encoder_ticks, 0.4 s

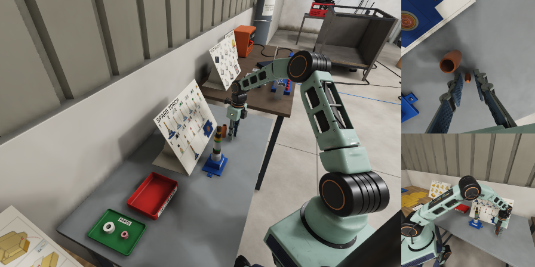R joints 19 51 15 79 -15 52 -23, 612 -103 29, 0 0 -100, 39 -92 0, 27. Torso joints 304. Base. Camera -54 491 721, 68 -40 -62, -49 -87 3
2269,2628,2219,2949,1879,2637,1783,27,304,0,0,2048

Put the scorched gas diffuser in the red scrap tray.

2271,2617,2222,2949,1882,2647,1782,27,304,0,0,2048
